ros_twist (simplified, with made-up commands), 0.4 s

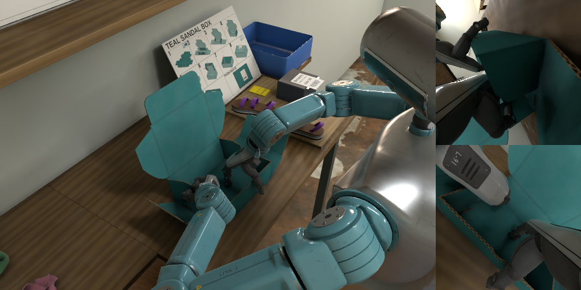R 433 -6 33, -26 -3 -96, 95 14 -27, 96, tips 17 -7 123, 21 104 125, 4 105 126. L 525 127 57, 85 15 -50, -15 99 4, 0, tips 16 -38 104, 19 -51 108, 7 -45 62. Base. Camera -76 663 853, 53 -58 -62, -74 -67 -1

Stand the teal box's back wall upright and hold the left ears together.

right_twist: {linear: {x: 0.000, y: 0.000, z: 0.000}, angular: {x: 0.00, y: 0.00, z: 0.00}}
right_gripper: {position: 0.096}
right_thumb: {thumb_x: 0.000, thumb_y: 0.000, thumb_z: 0.000}
right_index: {index_x: 0.000, index_y: 0.000, index_z: 0.000}
right_middle: {middle_x: 0.000, middle_y: 0.003, middle_z: -0.001}
left_twist: {linear: {x: 0.000, y: 0.001, z: -0.003}, angular: {x: 0.00, y: -0.21, z: 0.00}}
left_gripper: {position: 0.000}
left_thumb: {thumb_x: 0.000, thumb_y: 0.000, thumb_z: 0.000}
left_index: {index_x: 0.000, index_y: 0.000, index_z: 0.000}
left_middle: {middle_x: 0.000, middle_y: 0.000, middle_z: 0.000}
cmd_vel: {linear: {x: 0.000, y: 0.000}, angular: {z: 0.000}}
